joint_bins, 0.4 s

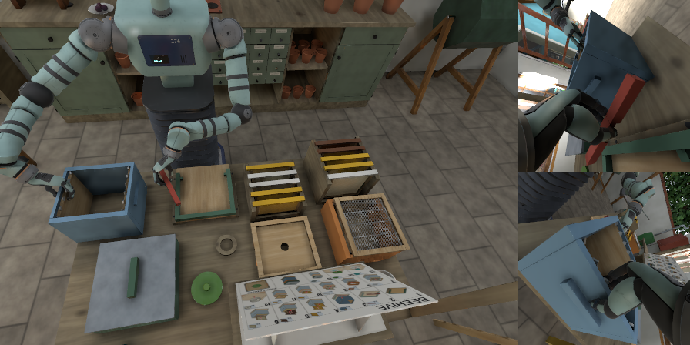R joints 37 56 -17 67 125 -93 -71, 541 -391 156, 30 0 -96, -1 100 0, 16, tips 13 26 104, 18 54 105, 3 54 105. L joints 43 15 -49 95 39 -73 18, 487 -61 116, 34 8 -94, -46 89 -8, 13, tips 12 -25 105, 18 -49 105, 3 -51 105. Torso joints 248. Base. Camera 1065 144 985, -55 16 -82, 16 98 8

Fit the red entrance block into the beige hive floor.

128 128 128 128 128 128 128 3 128 128 128 128 128 128 128 128 128 100 128 144 185 111 49 194 0 128 128 128 128 126 129 128 129 128 128 128 128 128
